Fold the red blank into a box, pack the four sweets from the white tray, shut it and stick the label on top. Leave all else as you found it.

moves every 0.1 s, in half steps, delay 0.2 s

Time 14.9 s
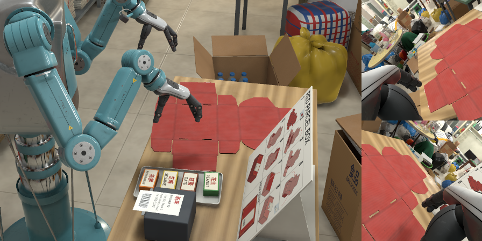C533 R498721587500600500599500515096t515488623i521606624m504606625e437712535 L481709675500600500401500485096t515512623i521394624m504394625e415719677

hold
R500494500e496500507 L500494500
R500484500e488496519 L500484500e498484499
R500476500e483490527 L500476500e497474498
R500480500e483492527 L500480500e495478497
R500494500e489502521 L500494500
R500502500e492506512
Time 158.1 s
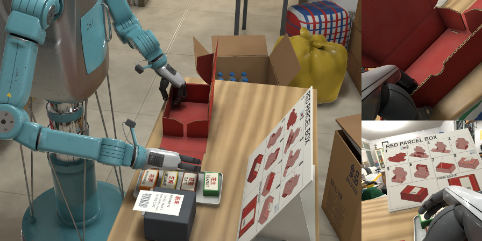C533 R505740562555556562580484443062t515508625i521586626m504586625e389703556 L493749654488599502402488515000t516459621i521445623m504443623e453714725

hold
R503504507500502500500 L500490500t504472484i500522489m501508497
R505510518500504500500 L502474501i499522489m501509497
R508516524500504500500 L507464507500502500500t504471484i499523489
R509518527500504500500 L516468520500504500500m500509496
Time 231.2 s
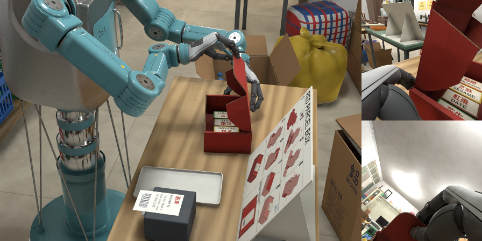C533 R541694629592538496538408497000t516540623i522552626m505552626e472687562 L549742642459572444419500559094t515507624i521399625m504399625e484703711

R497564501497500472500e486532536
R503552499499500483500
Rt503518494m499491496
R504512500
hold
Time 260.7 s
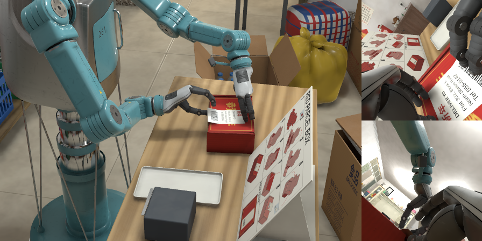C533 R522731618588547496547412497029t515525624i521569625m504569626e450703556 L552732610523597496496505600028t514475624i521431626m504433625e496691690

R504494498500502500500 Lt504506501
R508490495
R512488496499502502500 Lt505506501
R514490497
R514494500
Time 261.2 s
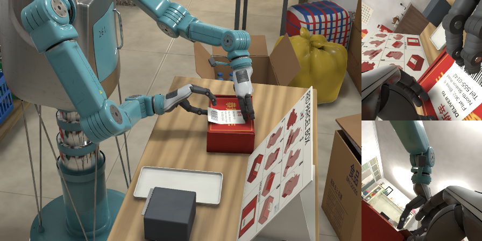C533 R524729617588547494547412497029t515525624i521569625m504569626e451702555 L552732611523597496496505600027t514475624i521432625m504433625e496691690

R512498500 Lt505506502
R507498500
hold
Lt506506501
hold
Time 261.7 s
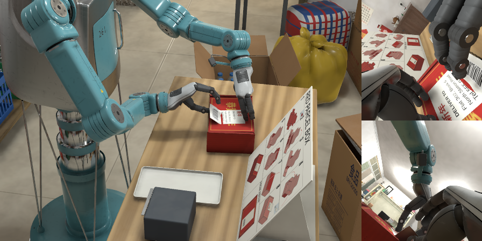C533 R526728617588547494547412497029t515525624i521569625m504569626e452702555 L552732611523597496496505600027t514474625i521432625m504433625e496691690

R502502501t501501500m500499499 Lt506505501
Rt501505499i500498500m500498499
R499504502t500502500i500499500m500498500
R497506501t500504500i500496500m500496500
R497508501t500502500i500498500m500499500
R498506499t500500501i500499500m500499500 Lt506505500
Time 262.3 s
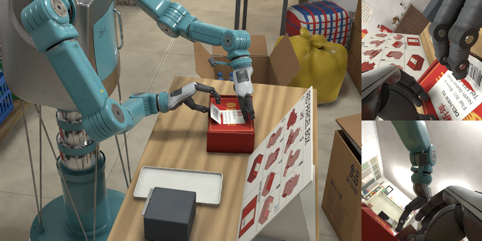C533 R526729617588547494547412497025t515527624i521567625m504567625e452702556 L552732611523597496496505600026t515474625i521432625m504433625e496691690

R498506499t500503500i500496500m500495500
R497508501t500504500m500495500
R497508501t500505500i500495500m500495500
R497506501t500505500i500495500m500495500
R496506500t500504500i500495500m500495500
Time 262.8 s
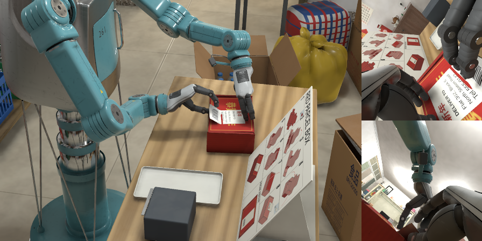C533 R525731617588547494547412497014t515532624i521562625m504561625e451703556 L552732611523597496496505600026t515474624i521432625m504433625e496691690

R496506500t500505500i500495500m500495500
R498506499t500505500i500495500m500495500
Rt500505500i500495500m500495500
Rt500505500i500495500m500495500 Lt506505502
Rt500503499i500498499m500499499
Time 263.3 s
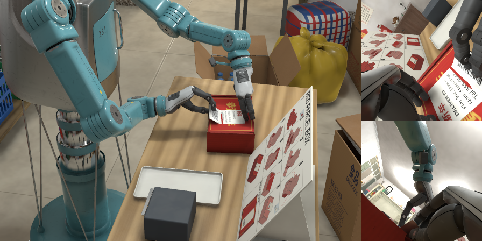C533 R524732617588547494547412497000t516539625i521554626m504553625e450703556 L552732611523597496496505600026t515474624i521432625m504433625e496691690

Rt500507497i500496498m500499499
Rt501511495i499494497m500498498 Lt506505501
Rt501511496m500496498
Ri499494498
hold
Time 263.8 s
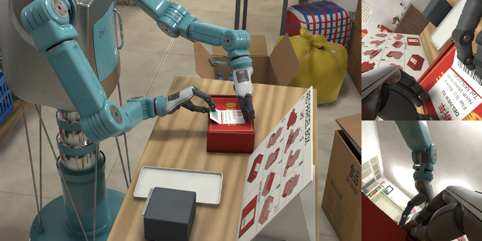C533 R524732617588547494547412497000t515541624i521552625m504553625e450703556 L552732611523597496496505600026t515474625i521432625m504433625e496691690

R502498501
R502494501
R503490499
R503490499 Lt506504501
R504490500
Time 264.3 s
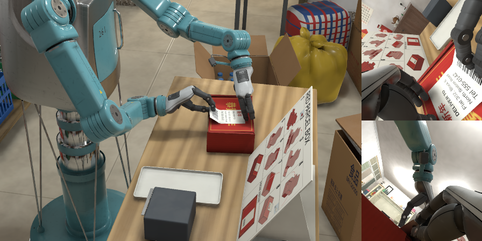C533 R524731617588547494547412497000t515541624i521552625m504553625e451703556 L552732611523597496496505600026t515474625i521432625m504433625e496691690

R504490500
R506490499
R506490499
R506490499e508494498
R506490499e510494499
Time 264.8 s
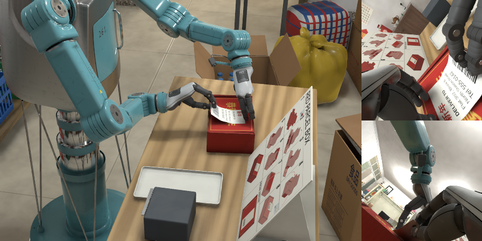C533 R525728617588547494547412497000t515541624i521552625m504553625e451702555 L552732611523597496496505600026t515474625i521432625m504433625e496691690

R506490499
R506492499
R504492500
R502496501 Lt506505500
hold
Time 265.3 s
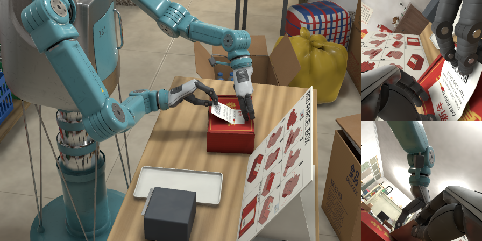C533 R527726617588547494547412497000t515542624i521552625m504552625e453701554 L552732611523597496496505600026t515474625i521432625m504433625e496691690

hold
hold
R507486500499504497500 L501490513501500503500t506504501
R514470500499506494500 L507470526501500506500
R521462501500508493500 L517462548503500514500t503502501
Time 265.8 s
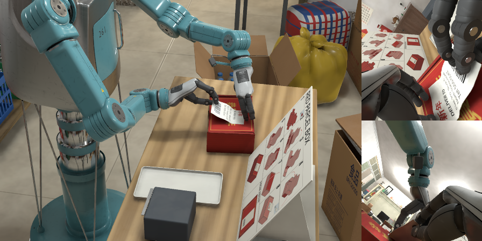C533 R527725617588547494547412497000t515542624i521552625m504552625e453701555 L552732611523597497496504600027t516474624i521432625m504433625e496690691

R525464502499506490500 L516472567506502525500t497498500
R533466500498504485500 L517478577506504528500t495496500
R537472498497502482500t501505498i500495498m500498499 L517480575506504528500
R524484499499500487500e516490508 L511488550505502518500
R508494498 Lt499499500
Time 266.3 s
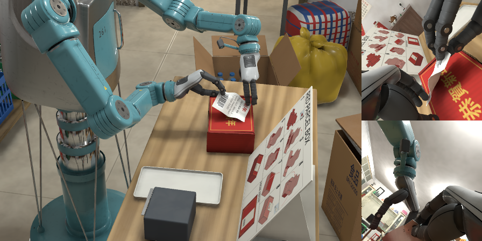C533 R534715617592538489538407495000t515542624i521552625m504552625e457700558 L555725627506600500498500600027t517475625i521432625m504433625e502684697

Ri500496498
hold
hold
hold
R507512493500498500500
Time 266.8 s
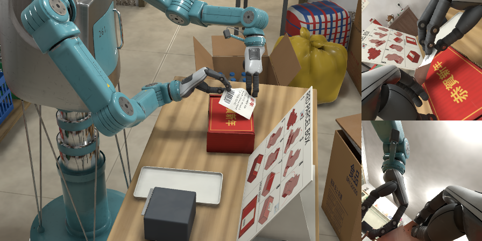C533 R536714617593534489534406496000t515541624i521552625m504552625e458699558 L556724631500600502498498600026t516474625i521432625m504433625e503683697

R512526484500494500500
R511534486 L500500500
R506536494501496503500
R499536502501498506500
R495534504501500506500
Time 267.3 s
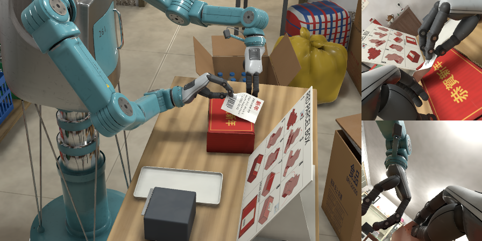C533 R538720615593535492535406497000t515541624i521552625m504552625e457699557 L556724631500600502498498600026t516474625i521432625m504433625e503683697

R491530506500500507500
R487526506501500510500
R482520505501500510500e496504500
R480512506500500507500e497502498
R478508505500500507500
